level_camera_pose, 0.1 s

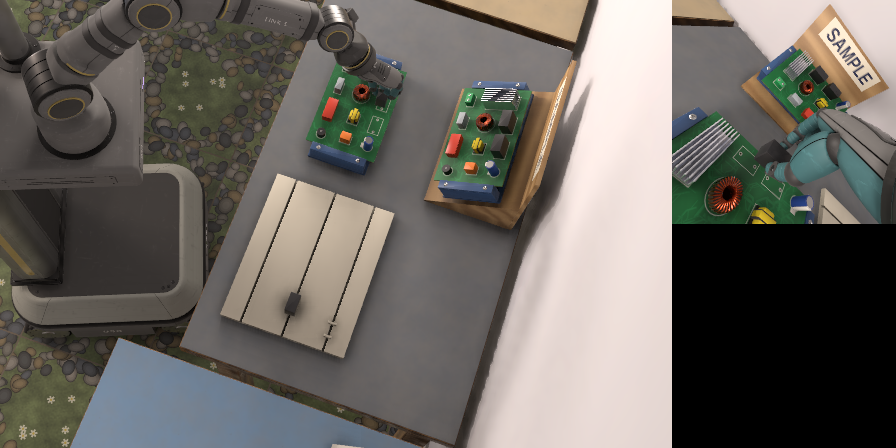R 161 1600 856, 0 100 0, 94 0 -33, 7, tips 13 26 105, 13 54 105, 5 37 53. Base. Camera 1687, 4 94 34, 100 -4 0
R540900464500600500594500467007t500500500i500500500m500500500 B500500500

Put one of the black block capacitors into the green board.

R542906466500600500594500467000t501508498i501491498
